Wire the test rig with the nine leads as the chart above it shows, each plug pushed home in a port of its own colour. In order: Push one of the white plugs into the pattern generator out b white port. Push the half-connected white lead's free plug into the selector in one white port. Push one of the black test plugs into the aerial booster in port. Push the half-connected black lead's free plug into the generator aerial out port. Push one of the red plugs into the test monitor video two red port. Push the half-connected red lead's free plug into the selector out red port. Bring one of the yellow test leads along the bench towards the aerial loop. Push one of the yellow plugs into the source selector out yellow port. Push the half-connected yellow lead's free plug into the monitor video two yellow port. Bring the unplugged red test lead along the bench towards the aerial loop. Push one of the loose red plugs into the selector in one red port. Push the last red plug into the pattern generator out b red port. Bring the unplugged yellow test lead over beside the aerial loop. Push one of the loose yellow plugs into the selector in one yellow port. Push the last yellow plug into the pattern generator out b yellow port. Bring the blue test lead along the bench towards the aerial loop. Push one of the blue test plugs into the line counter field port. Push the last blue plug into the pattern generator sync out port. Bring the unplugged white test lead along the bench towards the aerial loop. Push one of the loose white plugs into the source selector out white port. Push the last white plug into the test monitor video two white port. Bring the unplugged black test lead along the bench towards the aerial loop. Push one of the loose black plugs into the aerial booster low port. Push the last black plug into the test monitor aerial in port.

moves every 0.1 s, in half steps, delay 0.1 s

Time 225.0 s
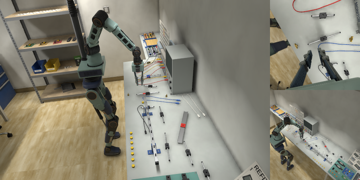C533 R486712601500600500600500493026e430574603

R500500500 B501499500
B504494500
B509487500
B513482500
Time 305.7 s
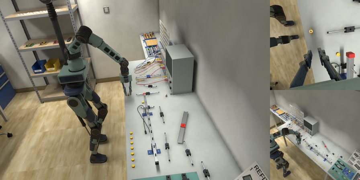C533 R461726588500600500599500515026e403591575

B514467500
B515465501
B516464501
B516465500
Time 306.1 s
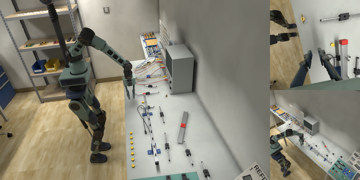C533 R468726573500600500599500515026e410591562

B515467500
B513469501
B512473501
B510476500
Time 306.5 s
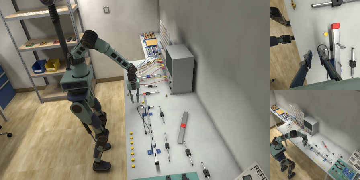C533 R476726560500600500599500515026e418591547

B508481500
B506487500
B503493500
hold
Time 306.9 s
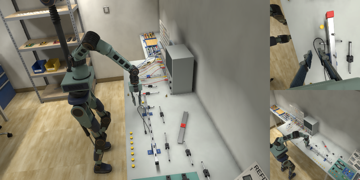C533 R479726552500600500599500515026e422591539

hold
hold
hold
hold
R498514501500498500491
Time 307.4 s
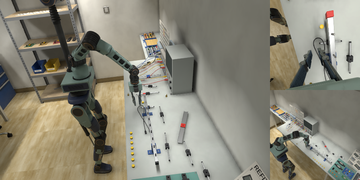C533 R479726553500600500599500515026e422591539

R498532499500496500500
R497544497500496500500
R498548499500494500500
R498542499
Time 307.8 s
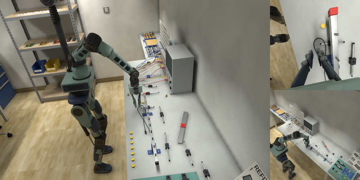C533 R479732552500600500598500518017e425595538

R500534500
R499528498
R500522500
R500512500
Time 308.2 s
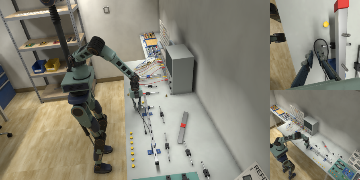C533 R479740552500600500598500519017e428600537

hold
R500500500500500500492
R500500500500500500492
R500500500500500500484
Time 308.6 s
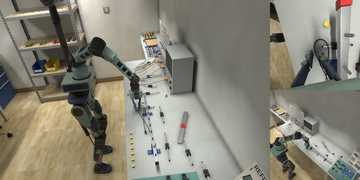C533 R478742552500600500598500519017e429601537

hold
hold
hold
R499482498
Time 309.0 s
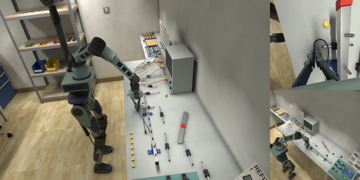C533 R478742552500600500598500519003e429601537

R499462496
R496442491
R492430484
R492414475e445452494
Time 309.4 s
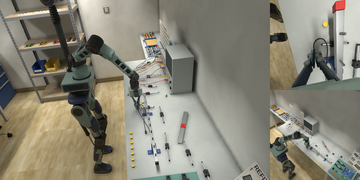C533 R478734551500600500598500519003e425595538

R490404470e436452494
R490392463500502500500e434448501
R493384456500508500500e434448507
R496384452501514502500
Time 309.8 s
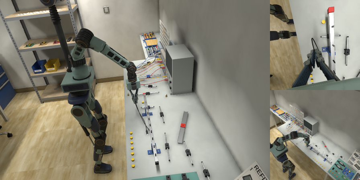C533 R476713544501600500598499519003e412584537

R499388447501518502500
R501390442501522502500
R505390439501526502500
R506390436500532500500
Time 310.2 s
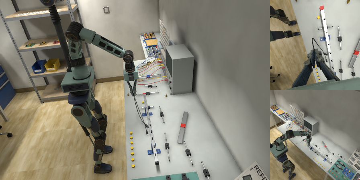C533 R476689533500600500600500506003e400574541

R507390438500534500500
R507386447500534500500e490488511
R505382457500534500500
R502380477500534500500
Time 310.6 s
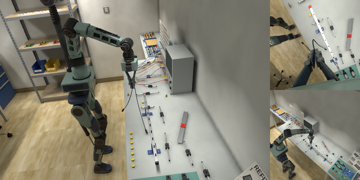C533 R477664520500600500598500482003e396570544

R501384504501536502500
R498404548501538502500
R496430588498542501500
R495458615498540501500
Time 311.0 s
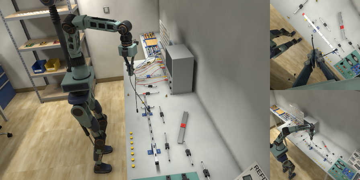C533 R477640521500600501590500456003e395565552

R493480624501536502500
R493494626502534501500e482474565
R493500626502532499500
R493502626502532499500
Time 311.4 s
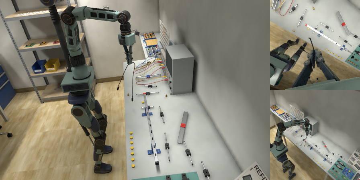C533 R476634548500600499574499432003e391557569

R494504628502532499500
R493508626502532499500
R493510626502532499500
R491510626502532501500
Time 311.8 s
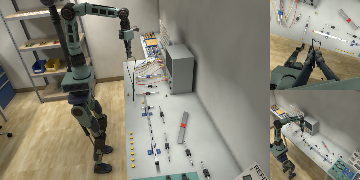C533 R474635575500600499555499417003e387553583

R493510626502532499500
R494512621502532499500
R492514620502532499500
R494514613502530499500e523506494
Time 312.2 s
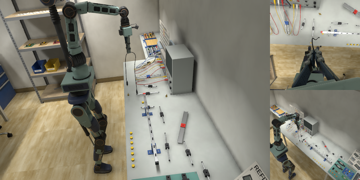C533 R472637602500600499534499406003e387553589

R495514600502526499500
R497518585502522499500
R498524571502518499500
R498526554502514499500
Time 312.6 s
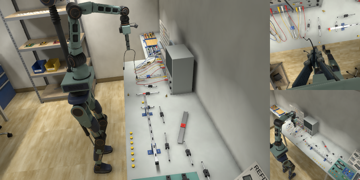C533 R471641625500600499514499401003e393554588

R498524533502510499500
R499520519502506499500
R500518506
R500518500
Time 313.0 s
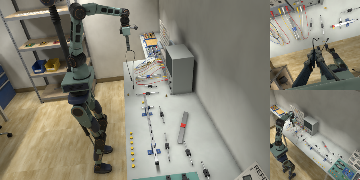C533 R470646634500600500506500400003e398555588

R501520498
R501518498
R500518500
R500524508
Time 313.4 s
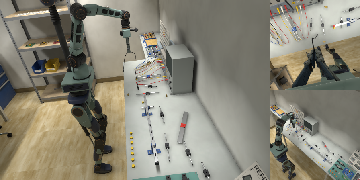C533 R471650633500600500506500400003e400556587

R498528517
R498528540
R496528565
R495540586e560524515
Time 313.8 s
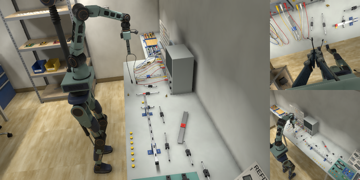C533 R470656638500600500506500400003e404558588

R494556597e571532525
R497570598e572536539
R495578599e571542550
R495582592e562546554
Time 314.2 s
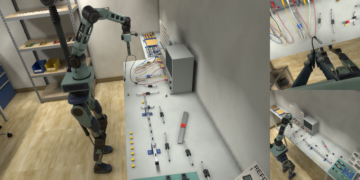C533 R469668658499600499506499400003e420565594

R496584588e557550562
R496586588e552554565
R496588588e547558568
R497590585e541564572
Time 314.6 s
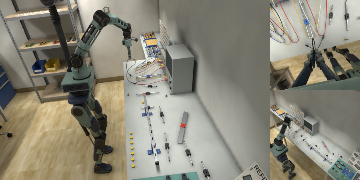C533 R468686678499600499506499400003e433576608

R497594583e534568574
R496594582e527572573
R496594580
R497594577
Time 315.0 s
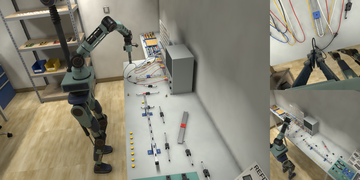C533 R466707696499600499507499400003e441592626

R499592575
R499584566
R500568554
R502550539
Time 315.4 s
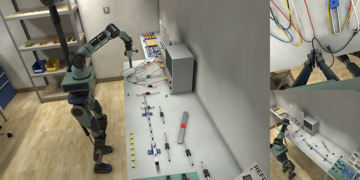C533 R465727712499600499507499400003e442610642

R503534526504502499523
R501516512
R501504504502500499500
hold
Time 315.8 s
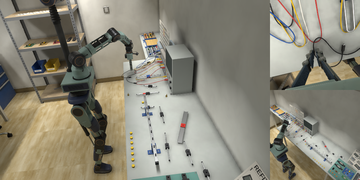C533 R465735718499600500506500400017e442618648

hold
hold
hold
hold
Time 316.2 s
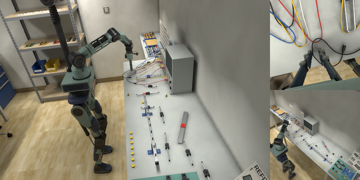C533 R465735718500600500506500400026e442618647

hold
hold
hold
hold
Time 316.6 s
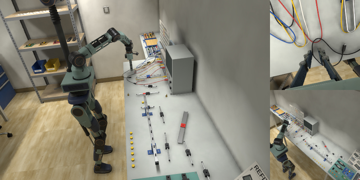C533 R465735718500600500506500400026e442618647

hold
hold
R500478500e502490493
R499456496499500498500e500472485
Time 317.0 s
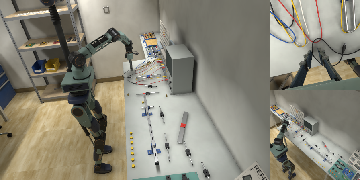C533 R465735718500600500506500400026e442618647

R502446477498506494500
R505452449497516488500
R510470413495526481500
R511492383492534475500
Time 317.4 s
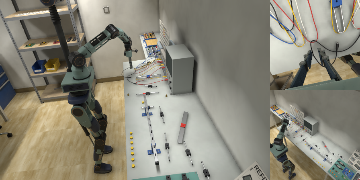C533 R466725713505600499500499400026e440607643

R512502371491540471500e457422484
R512502371491540471500e453436496
R512502371491538471500e450448507
R512502373491538471500e451462517
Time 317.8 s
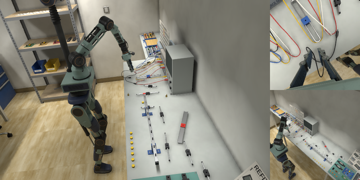C533 R469724686524597490472497404026e432590639

R510504386491536473500e458480523
R509510407492532477500
R507516438492526484500
R504520466493518487500
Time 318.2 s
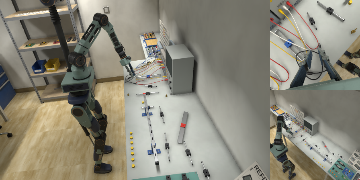C533 R471725661537590477448500415026e423584643

R500514485
R499504496498502499500
R500500500
hold
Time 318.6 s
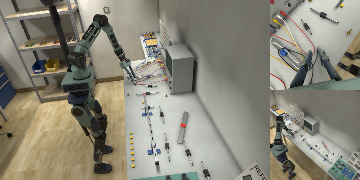C533 R471727656540587471441500419026e421587647

hold
hold
hold
R498502501
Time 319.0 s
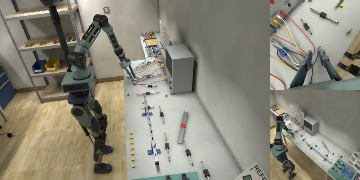C533 R471728656540587471441500419026e422587647

hold
hold
hold
hold
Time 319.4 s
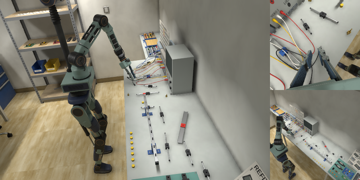C533 R471728656540587471441500419026e422587647

hold
hold
hold
hold
